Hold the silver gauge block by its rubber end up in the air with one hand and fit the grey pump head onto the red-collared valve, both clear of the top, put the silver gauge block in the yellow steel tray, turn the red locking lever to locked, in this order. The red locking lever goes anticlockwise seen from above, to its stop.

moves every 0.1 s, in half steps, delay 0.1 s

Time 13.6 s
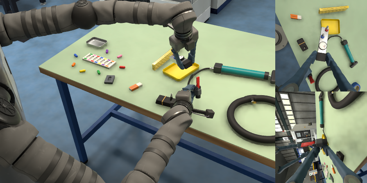C538 R533695500530527592504595471011e470682369 L533679520512595529586476545031e443618515

R410482558489484459500 L536454471483484478500
R420480562489484459500 L526470470477480481500
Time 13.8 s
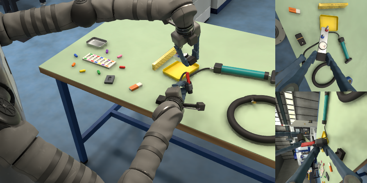C538 R526694504529526592517593468011e469683370 L537675518517595525582472549031e443616515

R430478569488484458500 L521484467473476485500
R443474576488484458500 L512498462467474488500
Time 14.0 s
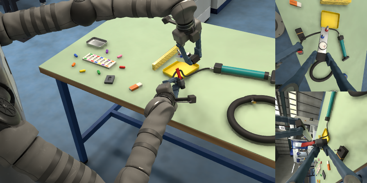C538 R519692509528526592529590466011e468685372 L539672515521596520578471556031e443615515

R452474579488484458500 L508510457463472492500
R460478576489486459500 L503520456460470495500
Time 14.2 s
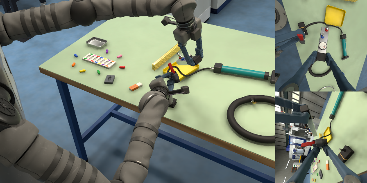C538 R515690516527526593541584465011e469685376 L540672512523597513572474564031e443615516

R470484566491488463500 L503526456459470499500
R485496544492492473500 L501528456460472501500
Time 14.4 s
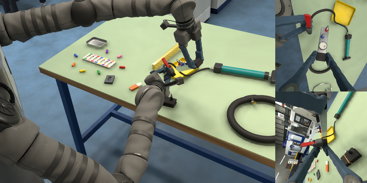C538 R511688522526526593552578464011e470685381 L540674509523597504566481573031e443617517

R498506523495494485500 L499528460463476501500
R506514506 L500520472475484500500
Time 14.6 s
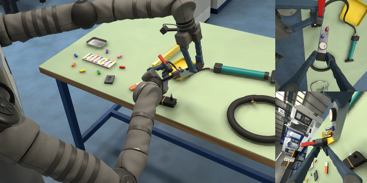C538 R510688525526526593558573464011e471684385 L540677505523597495560490579031e443619517

R510512498500498497500 L498514482483490500500
R507508496
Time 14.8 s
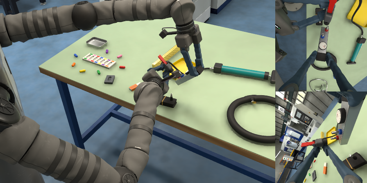C538 R511689526526526593560572464011e472683385 L540678503523597488556496583031e442621519

hold
hold
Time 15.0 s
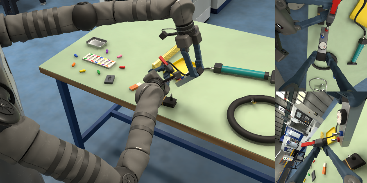C538 R511690526525525593560571464011e472683385 L540679502523596487555498583031e442622520

hold
R501504499499500499500
R506506497
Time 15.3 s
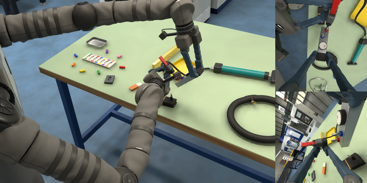C538 R512690525525525593560571464011e472683385 L540679502523596486555498583031e442622520

R508510494
R511512494499500499500
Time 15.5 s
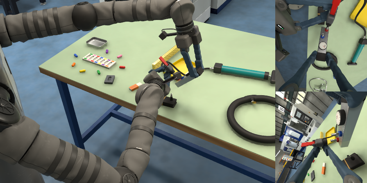C538 R512690525526526593561571464011e472683385 L540679502523596486555498583031e442622520

R513512493
R513512493
